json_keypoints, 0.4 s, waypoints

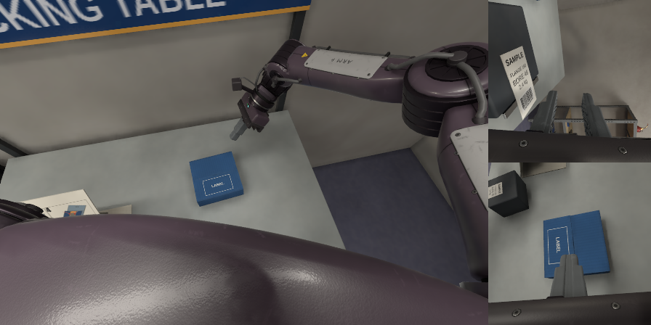R 483 119 229, -41 48 -77, 88 45 -18, 0. L 51 267 144, 50 -85 -16, -9 -24 97, 30. Base. Head 12 62. Camera 115 15 773, 46 9 -88, 20 -98 0
{"right": {"points": [532.0, 61.2, 321.8, 474.0, 114.8, 230.9, 491.6, 123.7, 227.2]}, "left": {"points": [-8.9, 368.8, 163.2, 48.6, 260.6, 167.9, 53.1, 272.5, 119.5]}, "base": [0.0, 0.0, 0.000], "head": [0.201, 1.082]}

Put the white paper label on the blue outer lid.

{"right": {"points": [532.4, 61.2, 321.2, 474.3, 114.8, 230.3, 491.9, 123.7, 226.5]}, "left": {"points": [-51.2, 378.1, 134.8, 19.6, 279.1, 149.4, 17.2, 282.6, 99.6]}, "base": [-0.1, -0.1, 0.000]}
